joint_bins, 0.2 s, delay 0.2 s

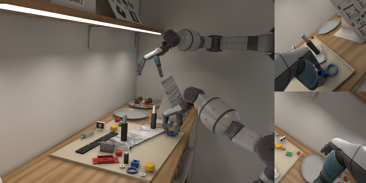R joints 99 41 -86 102 55 -75 65, 772 -106 1129, 0 0 -100, 100 0 0, 119, tips 21 -14 152, 30 130 154, 6 130 155. L joints 23 28 -28 119 16 -78 24, 577 121 852, 0 0 -100, -97 24 0, 10, tips 21 -37 153, 23 -80 155, 9 -54 90. Torso joints 544. Base. Camera 376 1467 1327, 28 -94 -19, -95 -30 5

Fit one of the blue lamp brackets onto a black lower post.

128 128 128 128 128 128 128 255 128 128 128 128 128 128 128 128 128 130 128 129 131 130 123 128 0 129 128 127 128 128 128 128 128 126 128 128 128 128
